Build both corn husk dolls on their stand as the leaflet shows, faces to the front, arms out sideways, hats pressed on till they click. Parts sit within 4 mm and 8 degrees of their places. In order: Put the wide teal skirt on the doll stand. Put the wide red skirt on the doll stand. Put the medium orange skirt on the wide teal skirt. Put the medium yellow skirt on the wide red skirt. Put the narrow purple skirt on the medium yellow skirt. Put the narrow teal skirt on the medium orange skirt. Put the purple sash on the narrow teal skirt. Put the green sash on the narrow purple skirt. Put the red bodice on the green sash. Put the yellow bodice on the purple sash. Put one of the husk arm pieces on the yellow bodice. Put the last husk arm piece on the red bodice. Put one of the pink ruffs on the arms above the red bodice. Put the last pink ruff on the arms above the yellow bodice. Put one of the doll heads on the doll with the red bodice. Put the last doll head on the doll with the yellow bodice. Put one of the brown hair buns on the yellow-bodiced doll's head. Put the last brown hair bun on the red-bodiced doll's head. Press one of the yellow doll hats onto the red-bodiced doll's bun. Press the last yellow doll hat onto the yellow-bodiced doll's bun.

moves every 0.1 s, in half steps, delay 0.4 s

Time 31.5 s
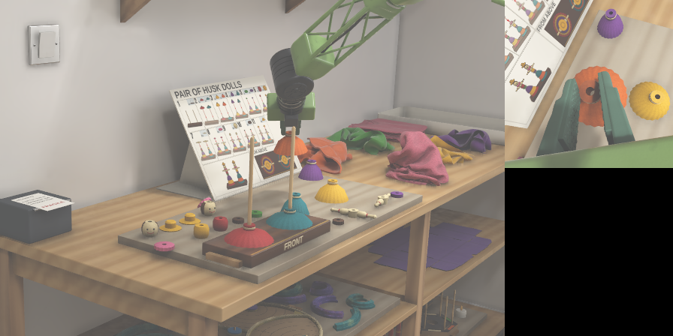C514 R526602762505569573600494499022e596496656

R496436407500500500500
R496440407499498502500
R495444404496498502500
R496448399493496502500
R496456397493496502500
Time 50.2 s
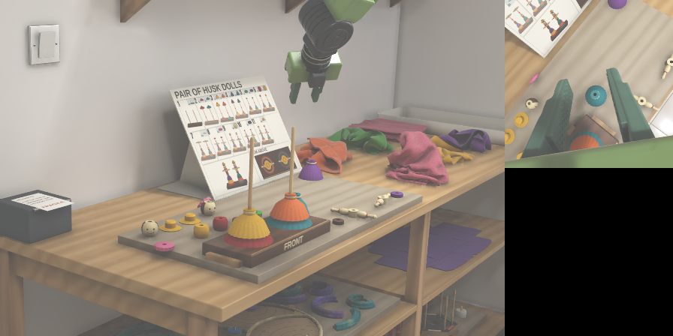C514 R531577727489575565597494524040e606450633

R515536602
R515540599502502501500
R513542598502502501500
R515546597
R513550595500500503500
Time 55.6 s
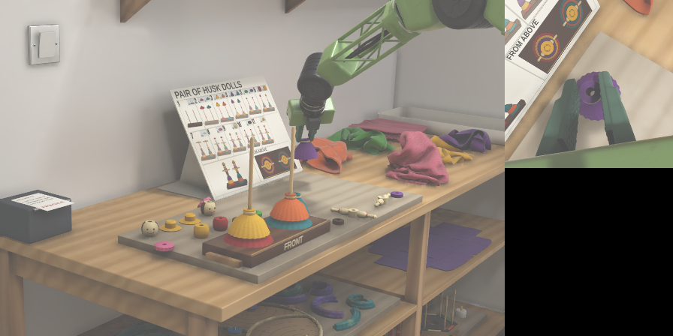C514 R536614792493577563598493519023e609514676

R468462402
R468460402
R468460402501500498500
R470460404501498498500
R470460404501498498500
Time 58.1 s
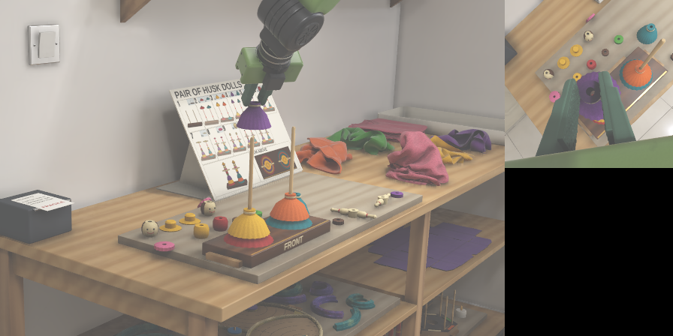C514 R501570661474574562592499540023e594441595

hold
R497508500
R499516502
R499524502
R500528500
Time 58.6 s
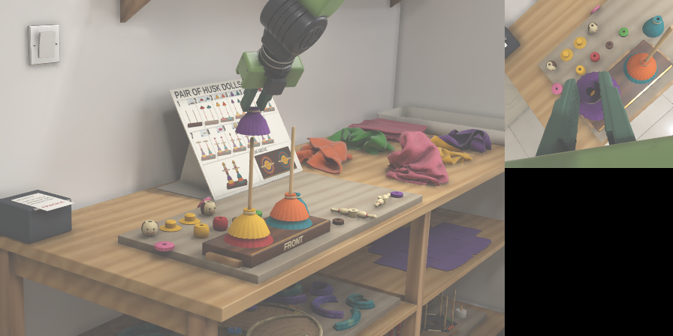C514 R501572658472575561591500542023e593440594

R501524498
R500520500
R500520500
R500524500
R500532500
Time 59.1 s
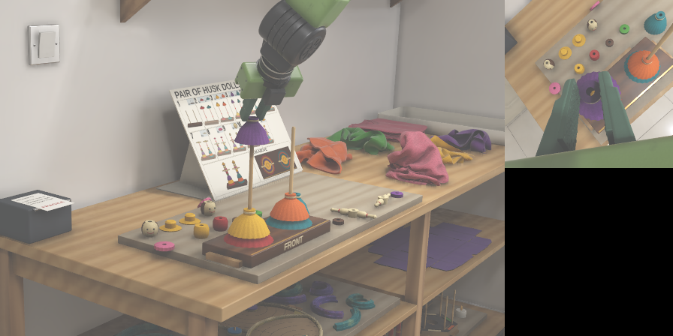C514 R501577658472575561591500542023e591443595

R500538500
R500548500
R500558500
R500568500
R500568500
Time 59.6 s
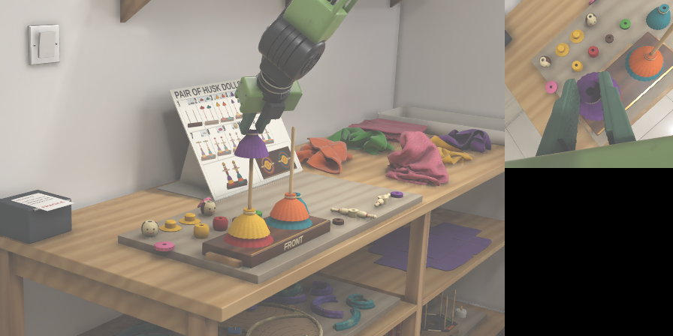C514 R501584658472575561591500542023e588447596

R500566500
R500560500
R500552500
R500542500
R500534500
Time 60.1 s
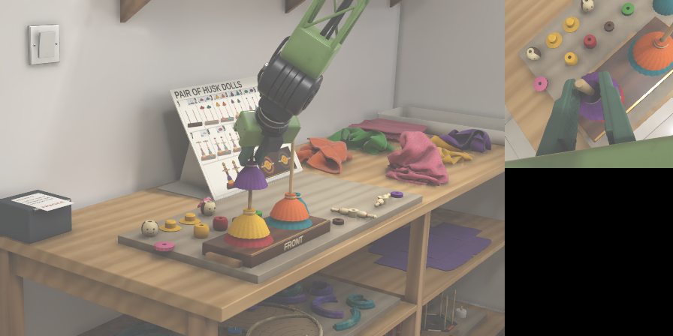C514 R501599658472575561591500542023e582458598

R500528500
R500520500
R500514500
hold
hold
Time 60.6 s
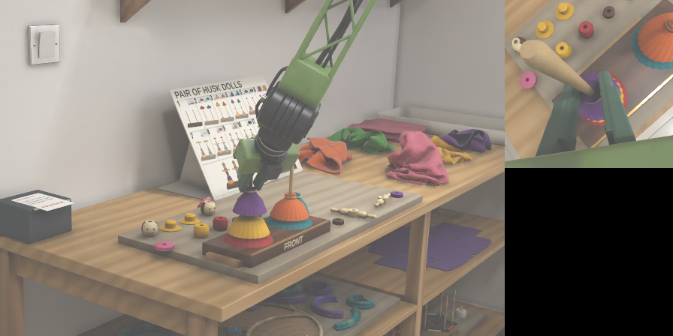C514 R501612658472574561591500542023e577467600

hold
R500500500500500500517
hold
hold
hold
hold
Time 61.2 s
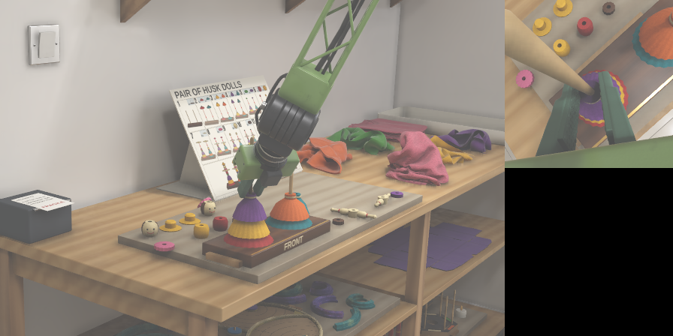C514 R501615658472574561591500542023e576469600

hold
R502484494
R504464488
R503440493
R496424505500502500500
R492412519
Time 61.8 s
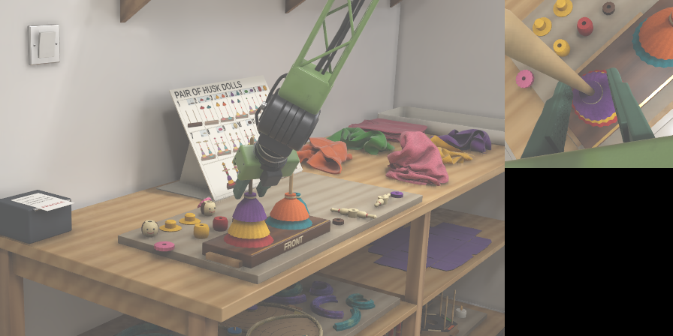C514 R501615658472574561591500542040e576469600

R489408530
R489408540
R487408548502498501500
R495414557
R501422562499498502500
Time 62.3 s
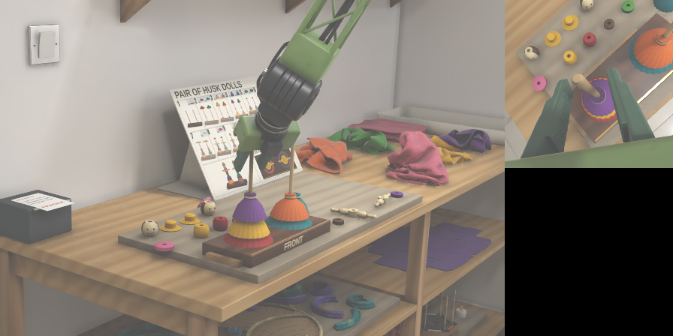C514 R500598659472574561591500541040e582457598

R513440564
R526454567
R541476574498500499500
R551492580
R557504585498498499500
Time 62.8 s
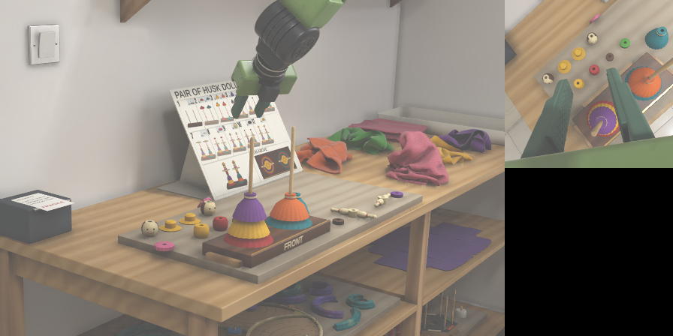C514 R498577670471574561591500542040e592446602

R560514585
R559526586497500500500
R552536586
R543550581498500499500
R536564570497500497500
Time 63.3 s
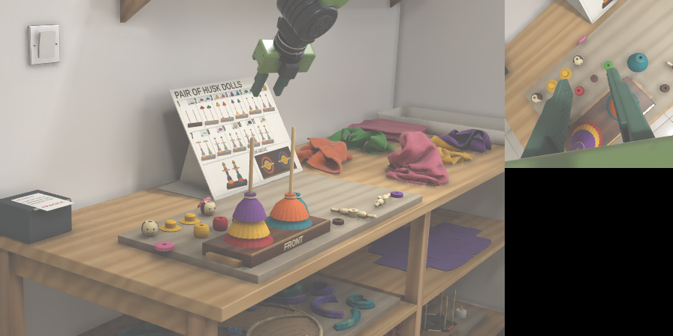C514 R509569692471575559590501543040e601442615

R526582560
R523590552498500499500
R516598541497500497500
R511602534
R507604526498500499500
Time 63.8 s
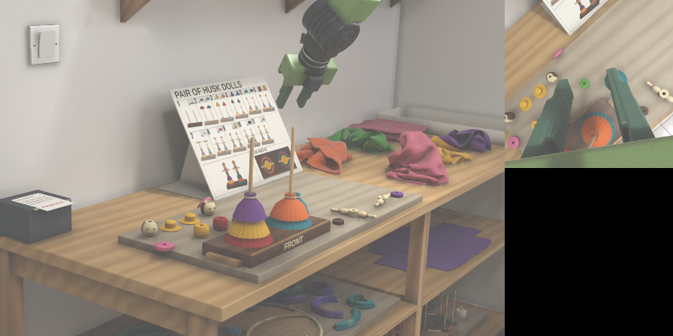C514 R522580714472577557590501543040e606449631

R506602521498502499500
R503590515498502499500
R501576508498500499500
R502558504498500499500
R502538501
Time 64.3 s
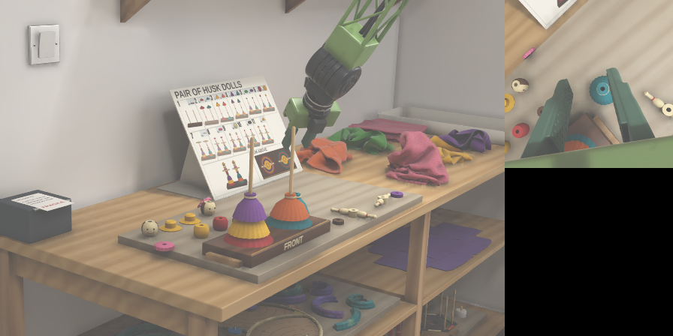C514 R526607725473579555590500543040e601468644

R500518500
hold
hold
hold
R500516500
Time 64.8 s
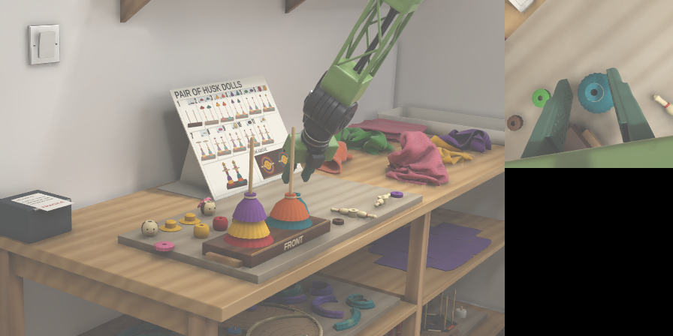C514 R527625727475580555591500542040e597482650

R500532500
R499536502
R500524500
R501514498
R498510499
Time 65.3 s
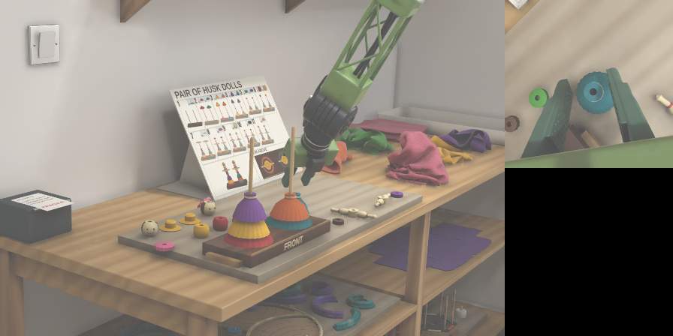C514 R527628727475580555591500542040e596483650

R500506500
R500502500
R500500500
R500500500500500500476
hold
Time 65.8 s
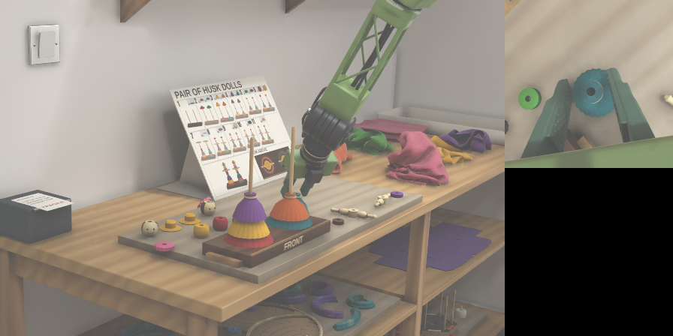C514 R527634727475580555591500542040e595488651

R500500500
hold
hold
hold
hold
hold
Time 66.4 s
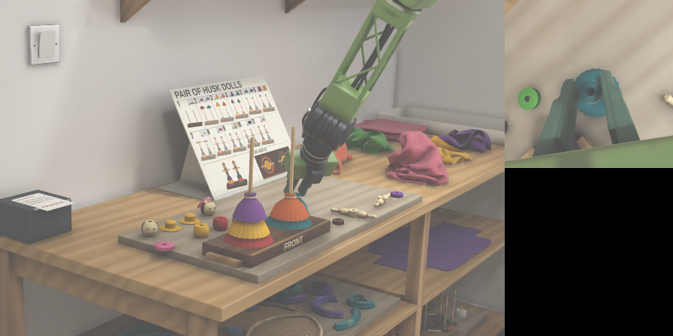C514 R527634727474580555591500542026e595488651

R500480500
R501458498503502500500
R504430495503504500500
R506414492506504499500
R507400485
R509394476503504500500
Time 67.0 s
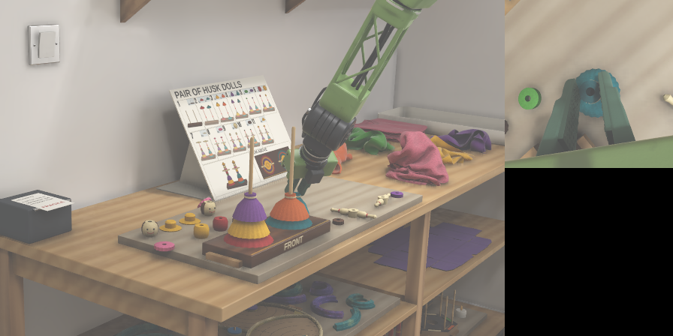C514 R527632727475580555591500542022e595487651

R505392468503506500500
R503394461503506500500
R498396455502506501500
R495400449502506501500
R493402445502506501500
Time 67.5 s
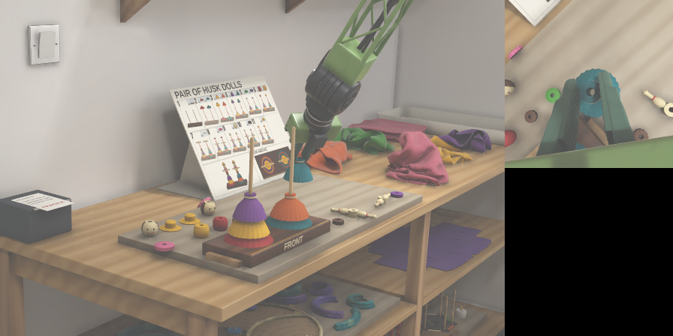C514 R529609724476578558592499539022e600469643

R489410440500508500500
R486428437500508500500
R484450433498508499500
R483476432496508499500
R483496432493506499500
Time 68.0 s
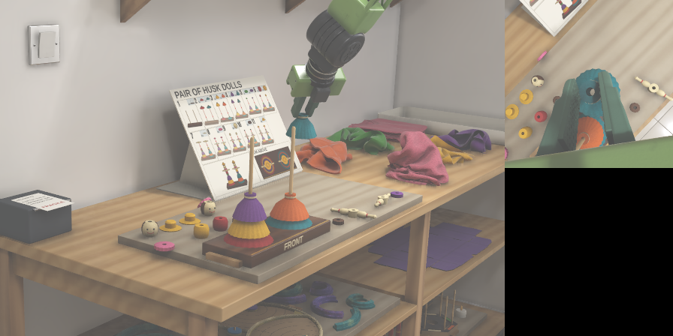C514 R528581711478576561594499535022e605447629

R486510450493506499500
R491516467493504499500
R496514486
hold
R500500500
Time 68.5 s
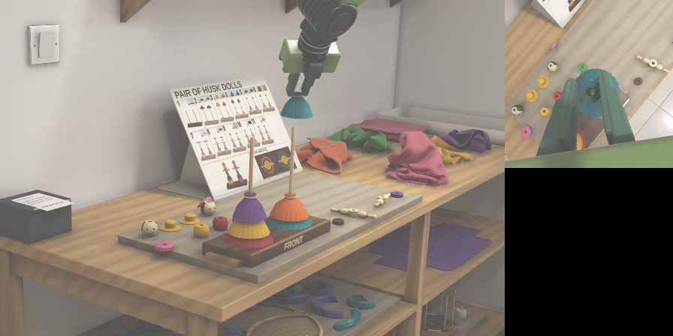C514 R524570693483578560596500528022e605438615

hold
hold
R500508500
R500516500
R500524500
R500528500
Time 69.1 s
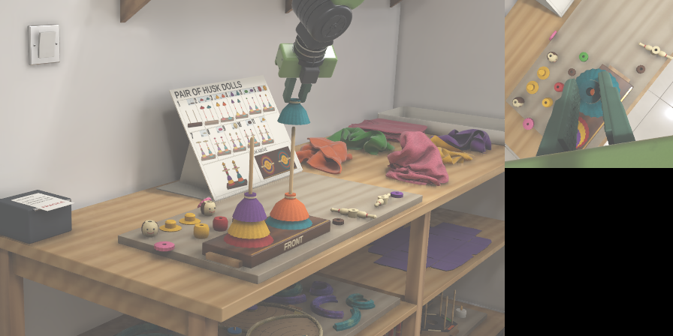C514 R523572689484580558597500526022e604439614

R500526500
R500522500
R500518500
R500522500
R500532500
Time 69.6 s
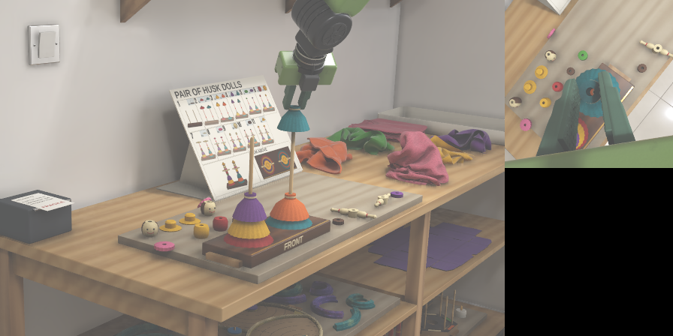C514 R523577689484580558596500526022e602441614

R500540500
R500550500
R500558500
R500566500
R500570500
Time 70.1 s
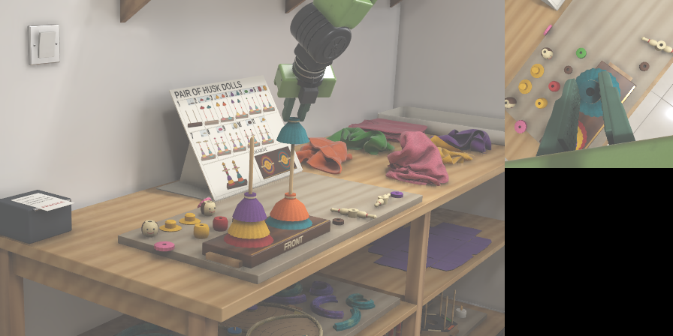C514 R523583689484580558597500526022e599445616

R500564500
R500558500
R500550500
R500546500
R500534500
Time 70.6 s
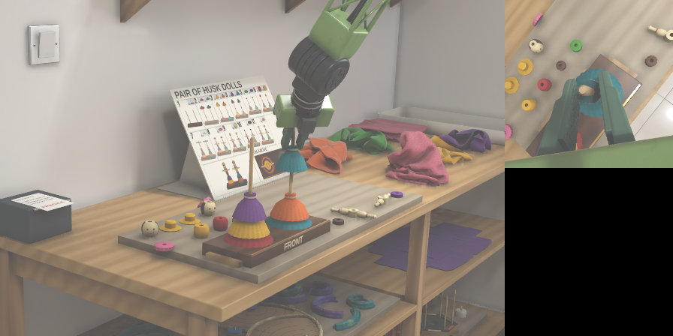C514 R523599689484580558597500526022e593456619

R500528500
R500518500
R500512500
hold
hold
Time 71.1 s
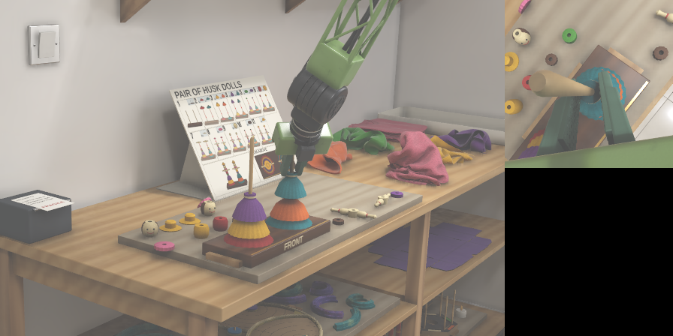C514 R523612689484580558597500526022e588465622

hold
R500500500500500500518
hold
hold
hold
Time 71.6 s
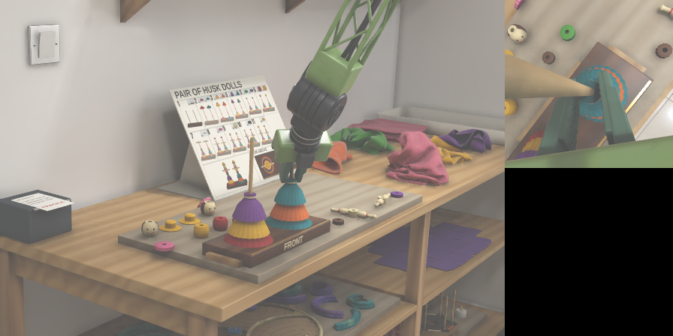C514 R523615689484580558596500526022e587467623

hold
hold
R503486490
R508472478499500502500
R519472464497502503500
R530484460496504502500
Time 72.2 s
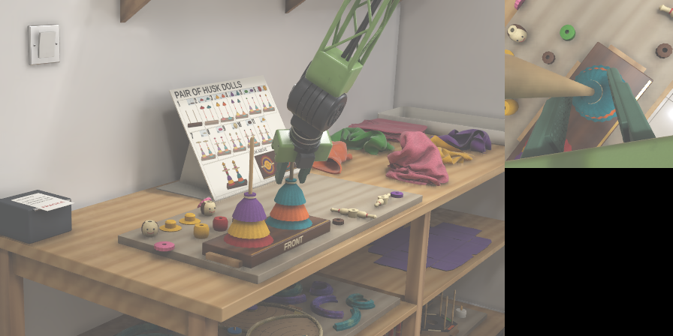C514 R523615689484580558596500526040e587467623

R542500467496508502500
R549506483497510500500
R556512510497512500500
R559514535498512499500
R567514560498512499500
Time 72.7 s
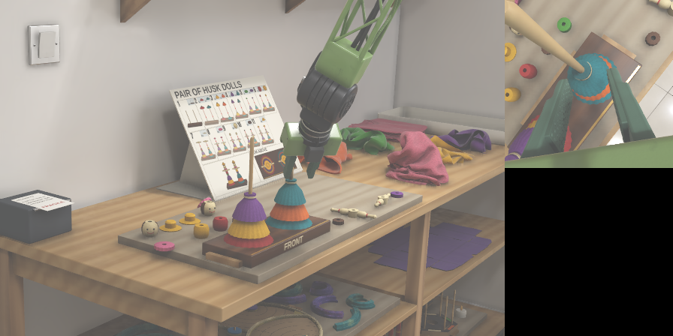C514 R528610682484581557597502524040e589460619

R569516577498514499500
R566516587500514497500
R564514590501514498500
R561514593501512498500
R561514593501512498500
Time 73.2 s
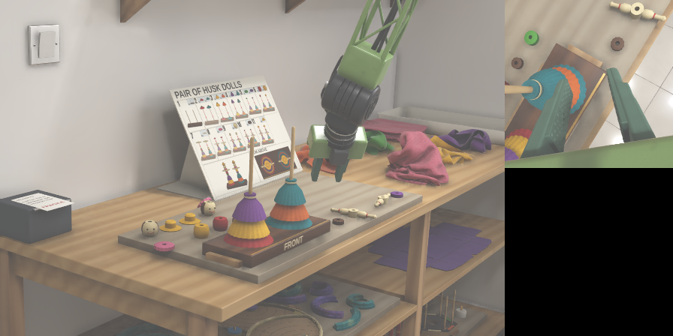C514 R544613690490581557599503514040e594458625

R560516592501512498500
R560518592501512498500
R560520592501512498500
R558520593501512498500
R558520591501512498500
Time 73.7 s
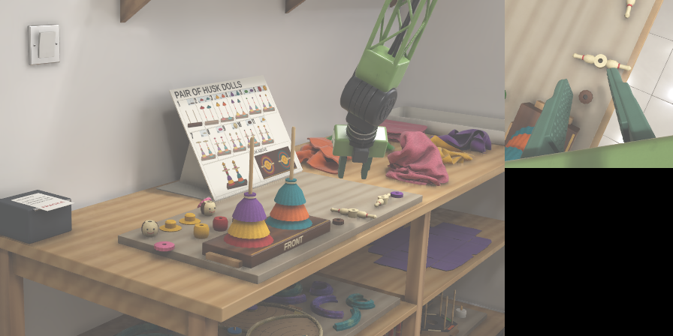C514 R561618714498581558600501501040e603463642

R558522591503512500500
R557522592503512500500
R557524592502512501500
R557524592502510501500
R555524588503510500500
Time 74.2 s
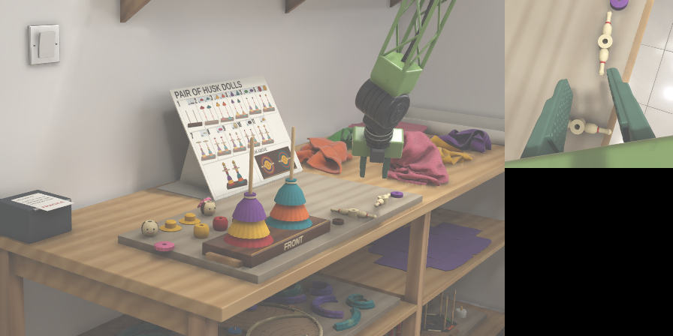C514 R575623737505581558600500491040e612471659

R548526577501510498500
R538528564501510498500
R527526543503508500500
R514524524502506501500
R505514509
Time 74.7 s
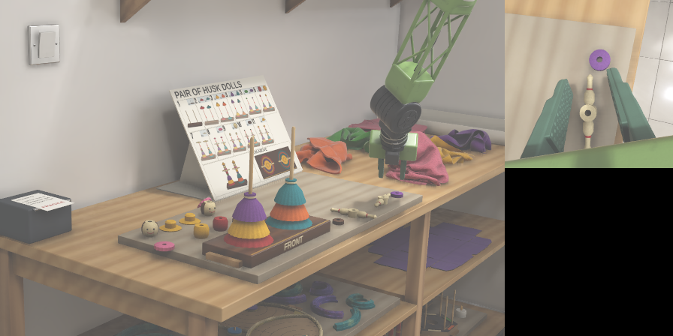C514 R591630763512580559598500480040e622482674

hold
hold
hold
R500516500
R500530500
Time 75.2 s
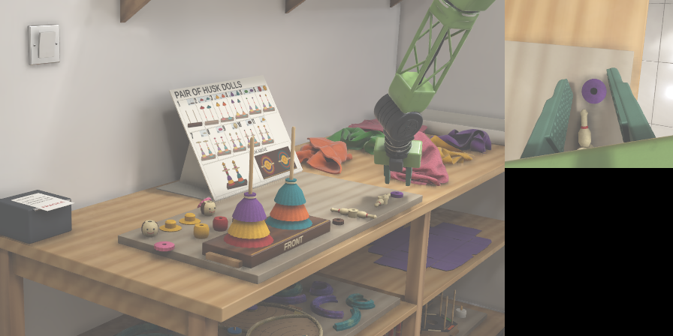C514 R597636772515580558597500474040e626490681

R500534500
R500526500
R500516500
R500510500
hold
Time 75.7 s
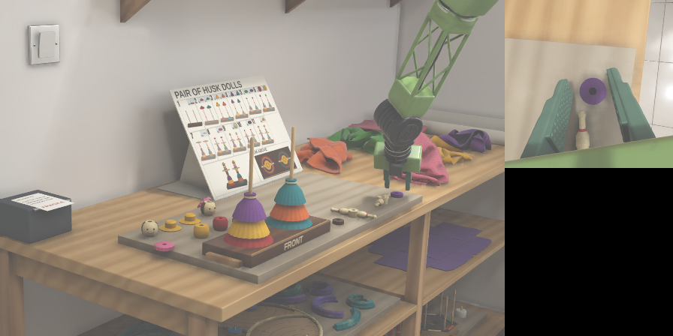C514 R597639772515580558597500474040e625492682

hold
hold
R500500500500500500484
hold
hold
hold
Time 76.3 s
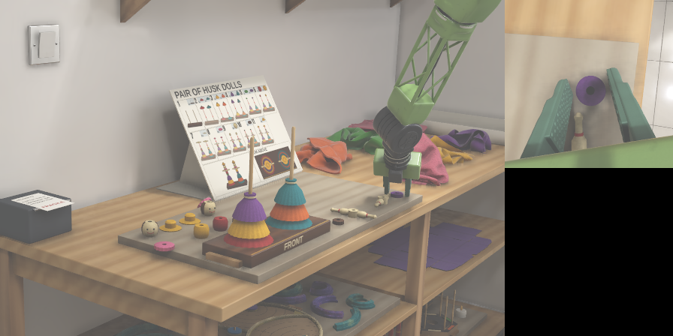C514 R597643772515580558597500474040e624496683

hold
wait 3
R498482499
R494462495
R484442482501498498500
R472436467
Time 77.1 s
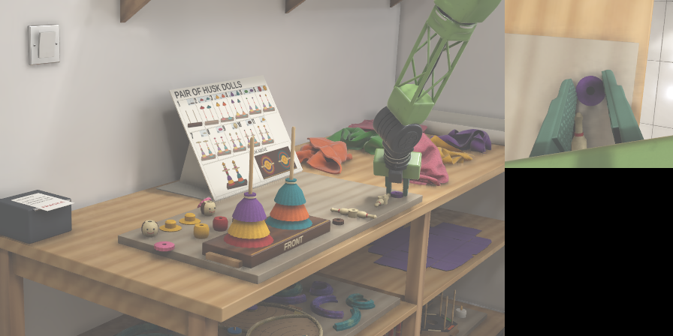C514 R597643772515580558597500474030e624496683

R456432452
R447432442500498500500
R441438437500496500500
R439442433
R437444431498498499500
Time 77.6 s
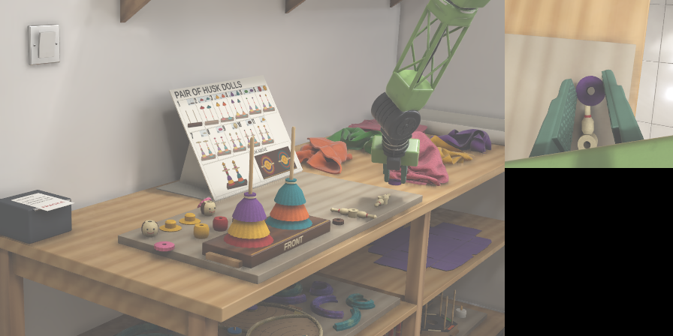C514 R593632768515579559597500475030e624487678

R437442431500496497500
R436444433500496500500
R434446432500496500500
R436448430500496500500
R436448430
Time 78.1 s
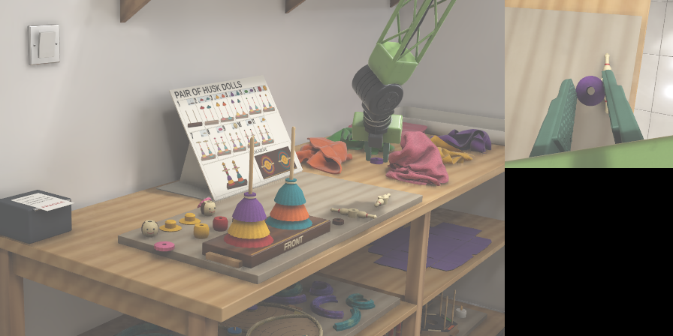C514 R578615751514579559597500478030e616472663

R436448430502496501500
R434448432502496501500
R433450430500496500500
R433454428500496500500
R434456426500496500500
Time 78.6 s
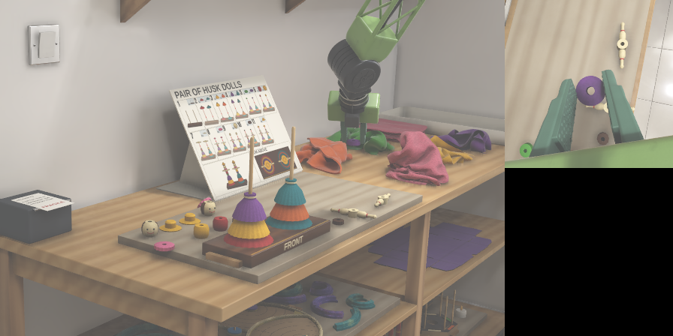C514 R560600732512579560598500481030e608460646

R435458424500494500500
R435464422
R436470420499496502500
R444478426497496500500
R454488439497496500500
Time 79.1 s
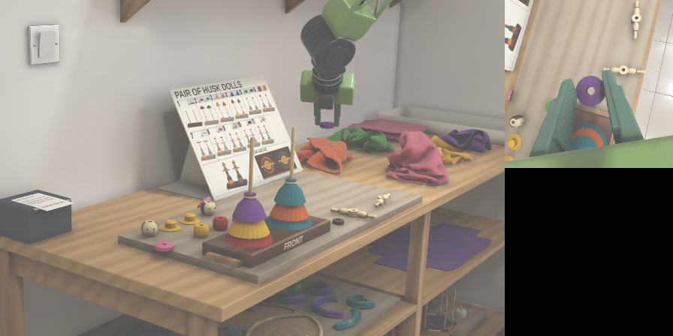C514 R543587713509579561599501485030e602452630

R467500455497496500500
R480508471498496499500
R492508488
hold
hold
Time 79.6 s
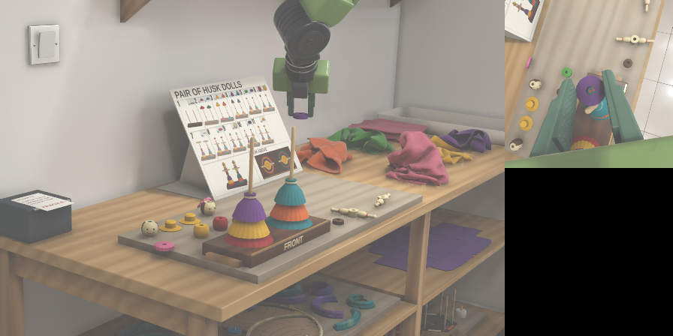C514 R527580693506579561599501489030e596449616

hold
R500508500
R500514500
R500518500
R500516500
